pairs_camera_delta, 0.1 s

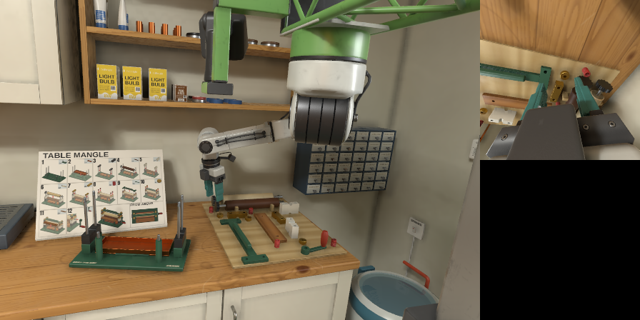R -98 135 1157, 7 94 34, -67 -21 71, 52. Base. Camera 1423, 6 -97 -23

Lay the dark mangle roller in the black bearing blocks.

position x=+36 y=+2 z=+37 rotation rx=-2.3 ry=+7.5 rz=+4.5 | base forward=+0 left=+0 turn_left=+0.0
